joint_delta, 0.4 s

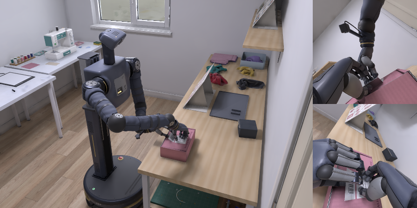R joints 83 34 -101 93 95 -37 -18, 544 -36 91, 2 4 -100, 33 94 4, 21, tips 15 30 124, 21 66 126, 4 66 126, -13 65 122, -28 67 109. L joints 9 3 -62 95 -92 -68 88, 494 -43 109, 91 9 -40, -40 -4 -91, 29, tips 15 -23 124, 21 -67 125, 4 -68 126, -12 -68 122, -27 -70 110. Torso joints 660. Base. Camera 995 -1277 1085, -38 78 -50, 90 43 -1

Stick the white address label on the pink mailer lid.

R496499500495502501495509t499490501i500502499m500503499r500503500l500503500 L501500501494500500504501t500501501i500500500m500500500r500499500l500500500 B500500500
